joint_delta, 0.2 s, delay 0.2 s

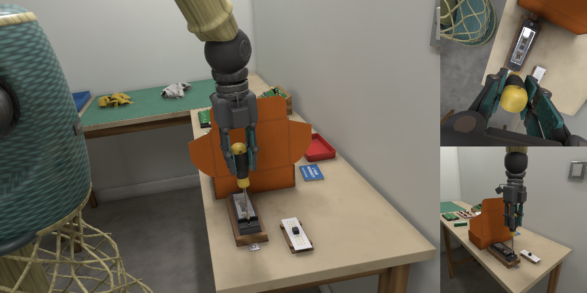R joints 152 14 15 130 -40 -31 130, 556 -170 211, 1 0 -100, 100 6 1, 31. Torso joints 658. Camera 456 -809 549, 9 90 -42, 98 -15 -12

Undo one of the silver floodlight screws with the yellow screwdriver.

R475576546505381448257491
